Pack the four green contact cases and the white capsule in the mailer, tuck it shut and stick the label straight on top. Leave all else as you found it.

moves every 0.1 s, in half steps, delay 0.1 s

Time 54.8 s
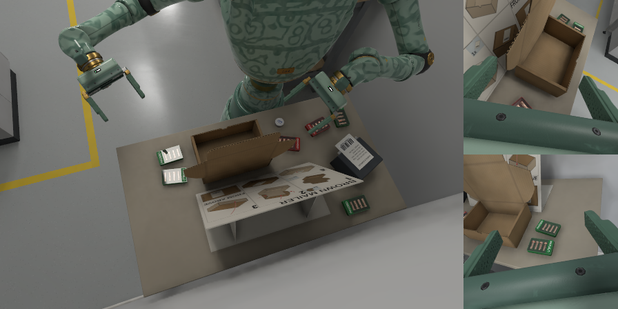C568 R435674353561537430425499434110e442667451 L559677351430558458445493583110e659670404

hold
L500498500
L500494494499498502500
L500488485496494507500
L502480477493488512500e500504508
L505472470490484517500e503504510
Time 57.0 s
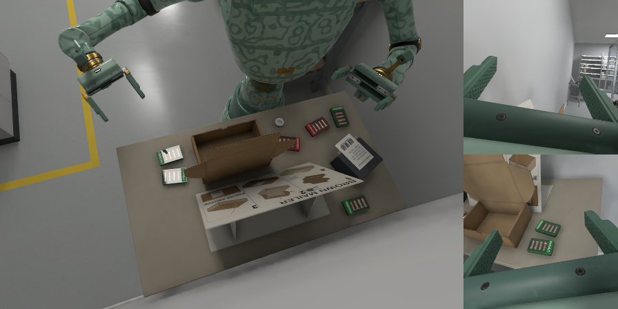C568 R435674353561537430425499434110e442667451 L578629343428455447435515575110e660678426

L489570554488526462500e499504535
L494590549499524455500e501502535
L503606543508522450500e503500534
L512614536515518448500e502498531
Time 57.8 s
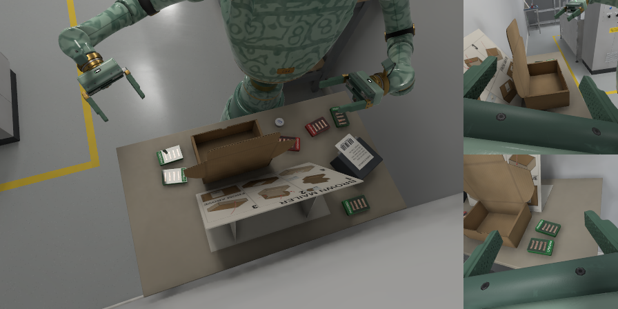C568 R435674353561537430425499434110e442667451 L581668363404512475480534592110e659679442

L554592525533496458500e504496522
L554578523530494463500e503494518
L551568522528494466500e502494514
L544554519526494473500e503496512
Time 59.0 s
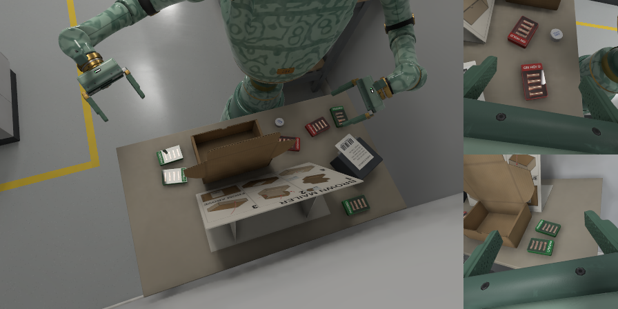C568 R435674353561537430425499434110e442667451 L602700373425564486481500598110e660678450

L429530504501506496500
L415536506500508494484e458532474
L409538507500510494500e449534472
L409538507501510496491e449532472
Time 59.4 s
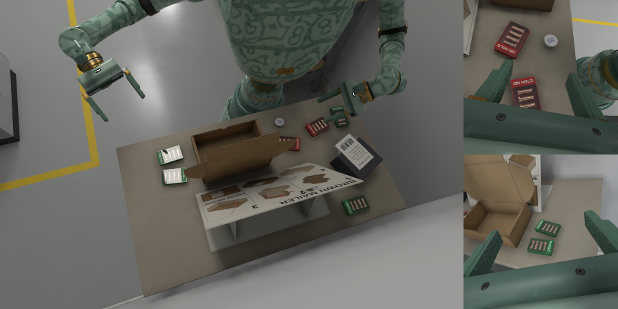C568 R435674353561537430425499434110e442667451 L587706374426567490487500599069e654683446

L423534506499508496500e457526476
L441524505499506496500e466518482
L470512504
L492504502
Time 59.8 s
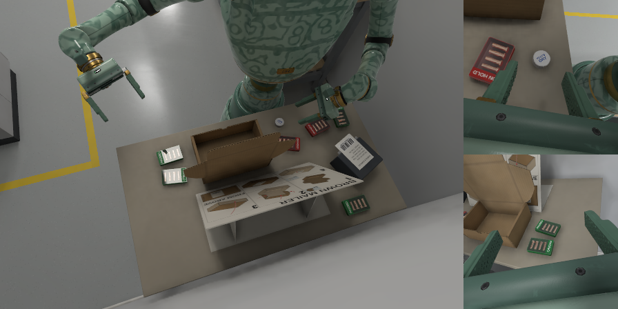C568 R435674353561537430425499434110e442667451 L570714375428569495494500600060e644688440

hold
hold
hold
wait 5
L484516500
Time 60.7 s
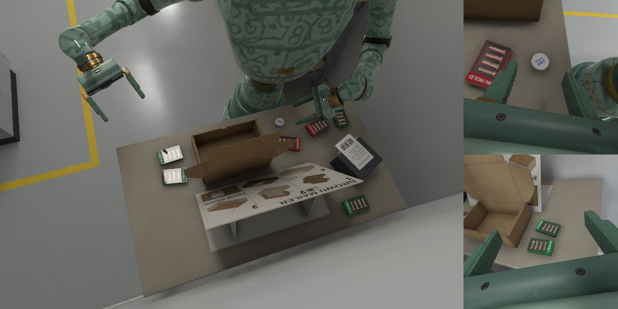C568 R435674353561537430425499434110e442667451 L569714376428569495494500600060e644689440

L467534500
L461544500
L460550498
L467546498
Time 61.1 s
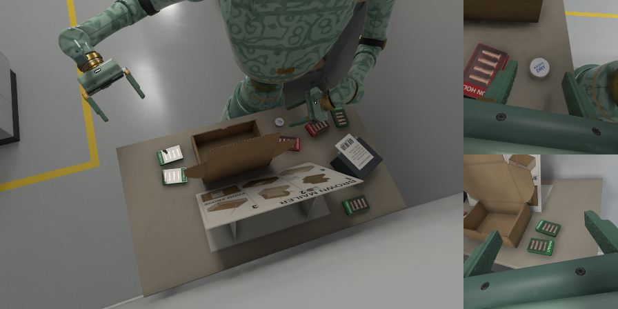C568 R435674353561537430425499434110e442667451 L563721376428569496494500600060e639691440

L477536500e472510503
L488520501e483506505
L498506501500500500500e494502502
L500500500
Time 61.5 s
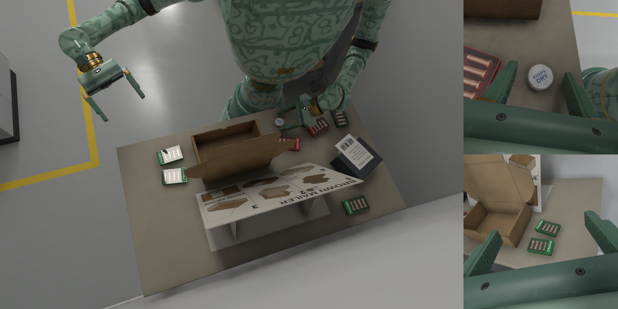C568 R435674353561537430425499434110e442667451 L558729375428569496494500600060e633693440

L500500500500500500460
L500500500500500500460
L500498500500500500460
L500498500500500500490
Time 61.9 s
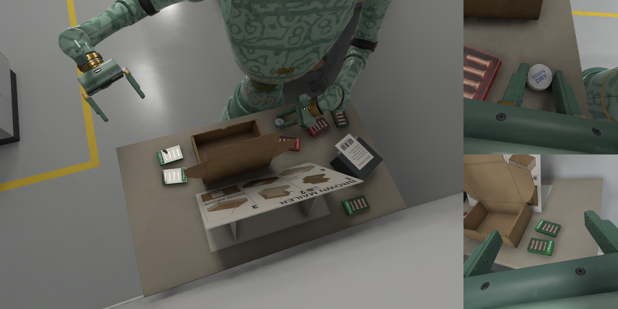C568 R435674353561537430425499434110e442667451 L558729375428569496494500600032e633693440

L501500502500500500490
L501500502500500500490
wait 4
L506476498
L508450498e532490479
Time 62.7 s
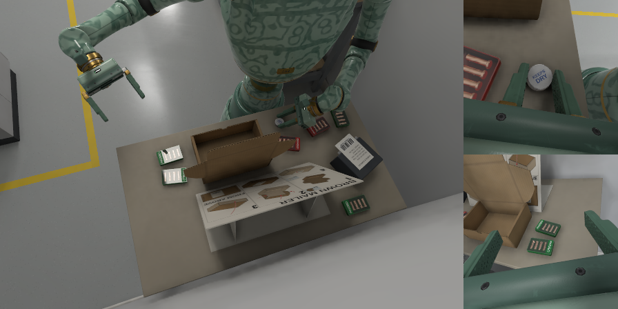C568 R435674353561537430425499434110e442667451 L558729376428569496494500600032e633693440

L497430490500498500500e528490466
L480422478500494500500e512494449
L454432465500492500500e497496426
L434450453501490502500e485494411
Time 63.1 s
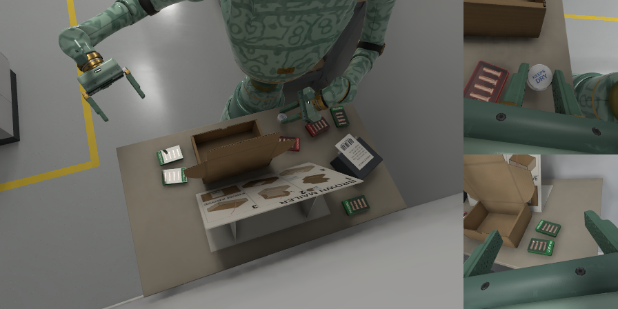C568 R435674353561537430425499434110e442667451 L557715373429570494492500600032e638691433

L426462447501488502500e474490408
L424468445501486502500e468486409
R501498502 L421474442499486502500e462480409
L421482442498486501500e457474414
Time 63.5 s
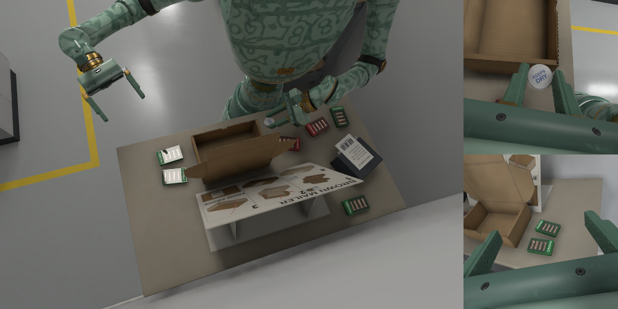C568 R435674353561537430425499434110e442667451 L541706361429570488483499599032e633689413

L421488442500486500500e452470419
L425492443500486500500e452466426
L435494451498488501500e456470441
L451498461499490502500e463476462
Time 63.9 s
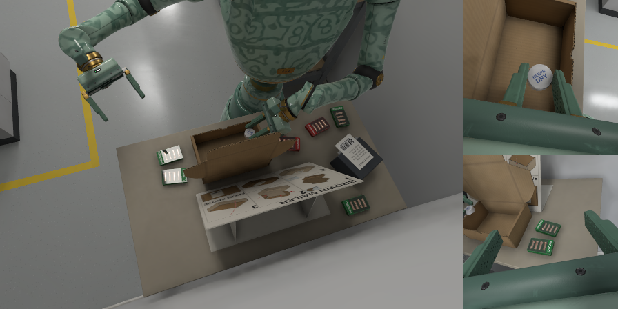C568 R435674353561537430425499434110e442667451 L524703348431570481473499596032e623682394

L474500478e478488481
hold
hold
hold
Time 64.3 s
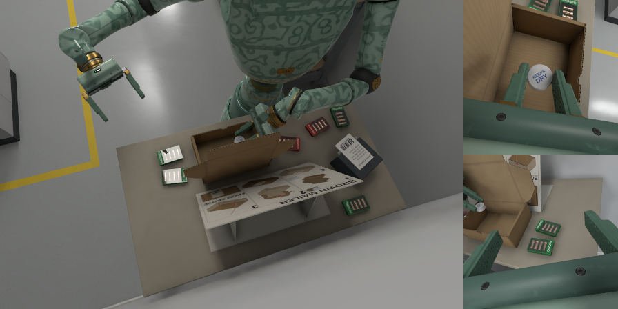C568 R435674353561537430425499434110e442667451 L518703343431569478469500595032e618679389

L484516496
L466534488
L450550484
L440562483e437496498
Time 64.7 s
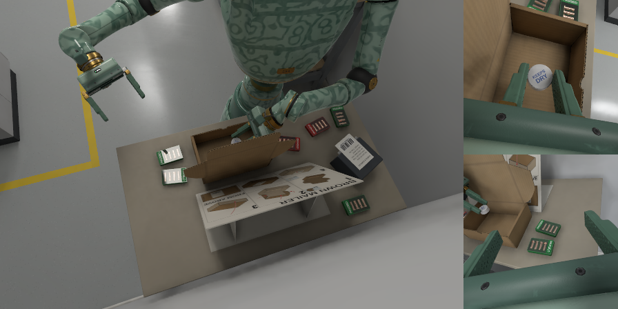C568 R435674353561537430425499434110e442667451 L514707342431569478469500595032e614679389

L440568483e438488491
L446568483e441482488
L466560488e457490495
L488548495500500500514e474500505
